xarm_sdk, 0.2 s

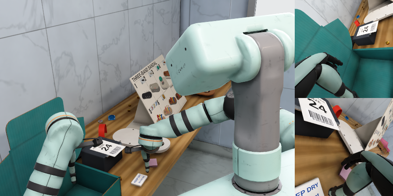R 633 -119 31, 0 0 -100, 90 -43 0, 57, tips 13 4 105, 20 74 106, 6 73 106. L 531 182 182, 0 0 -100, -100 0 0, 61, tips 13 11 103, 13 -89 104, 5 -37 63. Base. Camera -182 299 695, 81 -43 -40, -47 -88 -2
right.set_servo_cartesian([633.3, -118.8, 30.6, -180.0, 0.0, 64.5])
right.set_gripper_position(602)
right.move_thumb(12.7, 4.3, 104.6)
right.move_index(19.8, 74.5, 105.6)
right.move_middle(5.7, 73.3, 105.8)
left.set_servo_cartesian([531.1, 181.7, 181.7, 179.8, 0.0, -90.0])
left.set_gripper_position(642)
left.move_thumb(12.8, 10.6, 103.2)
left.move_index(13.2, -88.9, 103.9)
left.move_middle(4.7, -36.9, 62.9)
base.move(0.0, 0.0, 0.0)

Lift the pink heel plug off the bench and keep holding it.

right.set_servo_cartesian([638.5, -128.7, 43.9, -179.8, 0.0, 64.5])
right.set_gripper_position(606)
right.move_thumb(12.8, 4.1, 104.6)
right.move_index(19.8, 74.7, 105.5)
right.move_middle(5.7, 74.1, 105.3)
left.set_servo_cartesian([530.8, 181.8, 181.7, 179.9, 0.0, -90.0])
left.set_gripper_position(638)
left.move_thumb(12.7, 10.3, 103.3)
left.move_index(13.5, -89.0, 104.2)
left.move_middle(4.7, -36.9, 62.8)
base.move(0.2, 0.0, 0.0)
